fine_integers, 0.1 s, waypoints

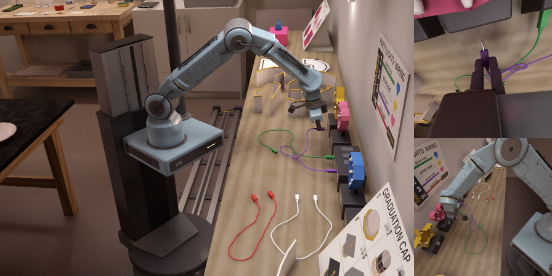R 523 399 107, 18 13 -97, 58 -81 0, 10. Base. Camera 1307 -903 888, -65 59 -48, 70 72 -7
52317,39907,10674,-29073,-9388,-3289,1048,0,0,0

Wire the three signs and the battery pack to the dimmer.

52512,40413,10587,-29129,-9155,-3325,0,14,-31,10
